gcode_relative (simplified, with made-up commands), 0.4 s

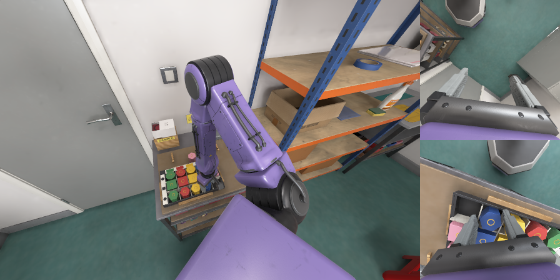R 319 -308 825, 0 0 -100, 4 100 0, 56. L 429 402 1228, 0 0 -100, 0 100 0, 94. Base. Head -50 47. Camera 101 -62 1507, 44 -53 -73, -77 -64 0

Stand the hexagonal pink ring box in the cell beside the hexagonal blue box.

T1 G91 G1 X22.7 Y-9.0 Z26.4 A0.0 B0.0 C-4.7 S56.0
